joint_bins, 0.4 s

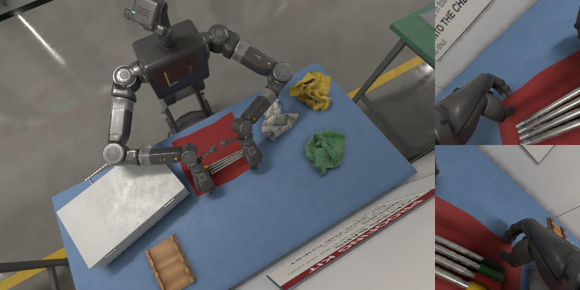R joints 74 36 -84 103 38 -74 72, 535 -113 871, 2 0 -100, 100 1 2, 21, tips 15 29 124, 24 65 125, 6 64 125, -9 40 66, -21 39 60. L joints 76 35 -87 103 39 -75 75, 532 109 871, 1 0 -100, -100 -1 -1, 21, tips 15 -29 124, 24 -65 126, 6 -65 125, -10 -40 66, -21 -39 59. Torso joints 286. Base. Camera 824 -136 2019, -36 12 -92, 46 89 -6

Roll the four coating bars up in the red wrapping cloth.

125 127 127 126 125 130 129 55 128 128 128 128 128 128 128 128 128 128 128 128 128 128 128 126 128 127 127 125 130 128 55 128 128 128 128 128 128 128 128 128 128 128 128 128 128 128 128 128 128 128
